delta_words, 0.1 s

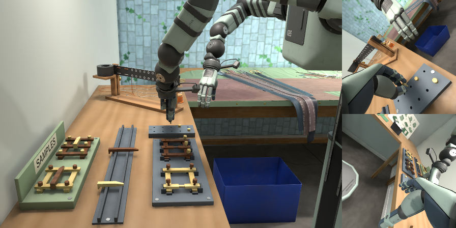R 144 331 1063, 1 100 0, -38 1 -92, 81, tips 13 -10 103, 18 89 104, 3 90 105, -11 90 102. L 0 348 939, 0 100 0, 4 0 -100, 1, tips 12 -31 104, 21 -47 106, 5 -43 104, -8 -35 49. Base. Camera 399, 0 34 94, 100 -1 0

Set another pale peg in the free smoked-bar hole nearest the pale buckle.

R right 0 L left 1 up 17 near 15 tipaway 0 close 1t501493498i498506498m500500500r500499499 B500500500
